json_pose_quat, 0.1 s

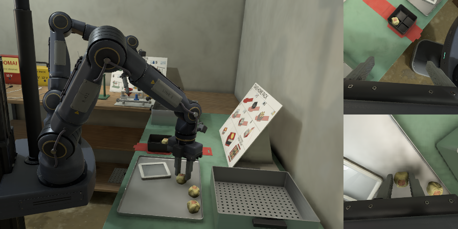R 436 -308 34, 0 0 -100, 49 -87 0, 32. L 410 175 214, 10 -46 -88, -98 -21 0, 110. Base. Camera 79 -1072 507, 35 89 -30, 93 -36 5
{"right": {"position": [0.436, -0.308, 0.034], "rotation": [0.001, -0.967, -0.256, 0.000], "gripper": 0.032}, "left": {"position": [0.410, 0.175, 0.214], "rotation": [0.153, 0.753, -0.611, 0.188], "gripper": 0.110}, "base": [0.000, 0.000, 0.000]}

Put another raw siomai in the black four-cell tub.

{"right": {"rotation": [0.000, -0.967, -0.256, -0.004], "gripper": 0.029}, "left": {"position": [0.409, 0.175, 0.214]}}
